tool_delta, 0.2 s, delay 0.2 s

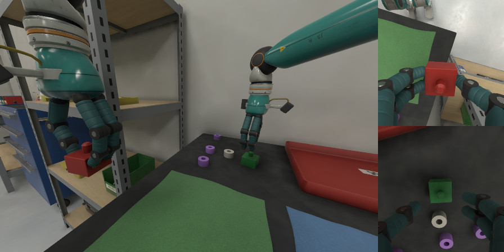R 203 154 379, -2 100 0, -65 -1 -76, 60, tips 0 -39 145, 12 38 146, -12 38 146. L -170 96 190, 0 100 -1, -97 0 26, 38, tips 0 28 145, 12 -28 146, -12 -28 147. Base. Head 5 15. Camera 235, 0 26 97, 100 0 0

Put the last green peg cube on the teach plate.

R501499510500500500495t500504500i500497500m500497500 L500500500500500500485t500481494i500515497m500516496 B500500500
